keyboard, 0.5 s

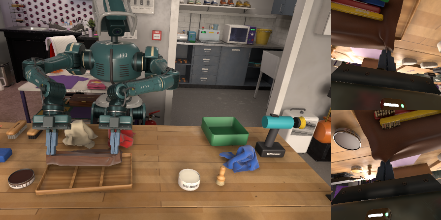R -358 471 631, 7 83 -56, 99 0 12, 2. L -152 475 658, 1 84 -54, 100 0 2, 1. Base. Camera 604, 2 43 90, 100 -6 0

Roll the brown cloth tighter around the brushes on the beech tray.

R> a2 r4 w26 k3 L> a1 r5 w24 k3 q2 x1
